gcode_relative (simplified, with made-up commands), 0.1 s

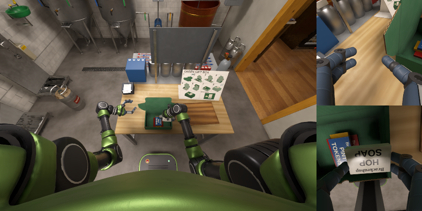R 445 -76 112, 9 -1 -100, -5 -100 0, 69, tips 0 -44 145, 12 43 147, -12 43 147. L 548 213 173, 65 -64 -41, -76 -55 -34, 46, tips 0 32 146, 12 -31 147, -12 -31 146. Base. Camera 99 0 947, 50 0 -87, -1 -100 0

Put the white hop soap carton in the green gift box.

T1 G91 G1 X0.4 Y16.9 Z-13.2 A0.1 B1.3 C0.2 S54.8
